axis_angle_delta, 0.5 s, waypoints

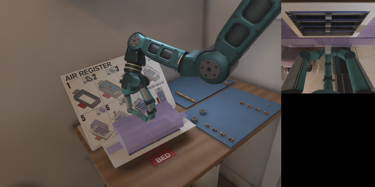R 335 242 142, -62 -9 -78, -27 -91 32, 6, tips 0 -15 151, 12 7 151, -4 2 151. Base. Camera -157 422 525, 83 -27 -49, -37 -92 -12

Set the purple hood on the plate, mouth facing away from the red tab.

position: 0.0 0.0 -1.8; rotation: -0.13 0.98 0.12 0.2; gripper: 0.2; thumb: 0.0 1.8 -1.0; index: -2.2 -1.3 -1.5; middle: 1.8 -1.0 -1.3
base: 0.1 0.0 0.0
